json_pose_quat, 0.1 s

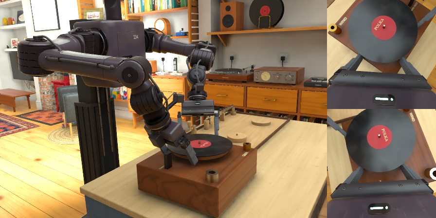R 524 -319 870, 15 48 -87, 96 -29 0, 110. L 511 -149 870, 22 -44 -87, -90 -44 -1, 110. Base. Camera 904 -1000 1202, -51 82 -24, 85 52 -5
{"right": {"position": [0.524, -0.319, 0.870], "rotation": [0.154, -0.776, -0.575, -0.208], "gripper": 0.110}, "left": {"position": [0.511, -0.149, 0.870], "rotation": [0.133, 0.819, -0.513, 0.219], "gripper": 0.110}, "base": [0.000, 0.000, 0.000]}

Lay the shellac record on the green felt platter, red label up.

{"right": {"position": [0.523, -0.318, 0.870], "rotation": [0.156, -0.774, -0.578, -0.208]}, "left": {"position": [0.510, -0.149, 0.871], "rotation": [0.135, 0.817, -0.516, 0.219]}}
